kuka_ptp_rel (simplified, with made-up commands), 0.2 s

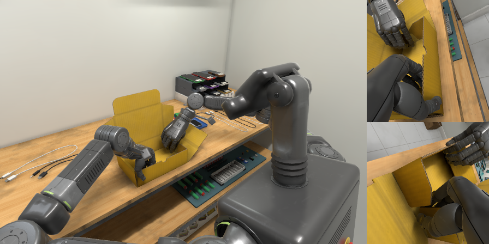R joints 108 39 -90 86 120 -62 -74, 579 -90 841, 30 10 -95, -33 94 -1, 0, tips 21 39 123, 21 56 127, 2 49 123, -12 46 119, -27 50 109. L joints 102 47 -75 108 99 -66 -11, 496 92 862, 0 0 -100, -31 95 0, 25, tips 22 -29 123, 20 -65 125, 4 -72 124, -13 -74 122, -28 -67 109. Torso joints 133. Base. Camera -29 392 1384, 66 -59 -47, -66 -75 3

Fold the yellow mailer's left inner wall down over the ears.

R: PTP_REL {A1 -0.01, A2 0.03, A3 0.00, A4 0.05, A5 -0.01, A6 0.02, A7 0.02}
R: GRIP(11.3)
R: SET_thumb({thumb_x -0.9, thumb_y -7.0, thumb_z -0.2})
R: SET_index({index_x 0.2, index_y 9.7, index_z -1.0})
R: SET_middle({middle_x -0.5, middle_y 8.1, middle_z -0.1})
R: SET_ring({ring_x -1.0, ring_y 5.3, ring_z 0.8})
R: SET_little({little_x -0.9, little_y 7.7, little_z 0.0})
L: PTP_REL {A1 -0.01, A2 0.02, A3 0.00, A4 0.05, A5 -0.02, A6 0.01, A7 0.03}
L: GRIP(9.7)
